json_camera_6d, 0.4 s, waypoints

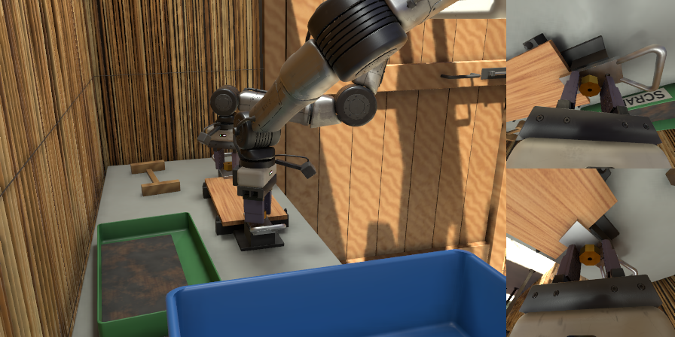R -67 -11 1269, 2 95 31, -93 -9 35, 37. L 10 89 956, 2 95 31, -32 30 -90, 37. Base. Camera 1265, -2 -95 -31
{"right": {"position": [-0.067, -0.011, 1.269], "rotation": [-0.360, 0.293, -0.886, -0.933, -0.094, 0.348], "gripper": 0.037}, "left": {"position": [0.010, 0.089, 0.956], "rotation": [0.948, 0.082, -0.307, -0.317, 0.296, -0.901], "gripper": 0.037}, "base": [0.000, 0.000, 0.000]}

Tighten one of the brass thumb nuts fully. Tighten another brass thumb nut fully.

{"right": {"position": [-0.066, -0.012, 1.270], "rotation": [0.576, 0.245, -0.780, -0.818, 0.193, -0.543], "gripper": 0.037}, "left": {"position": [0.011, 0.089, 0.957], "rotation": [0.797, -0.199, 0.570, 0.604, 0.234, -0.762], "gripper": 0.037}, "base": [0.000, 0.000, 0.000]}
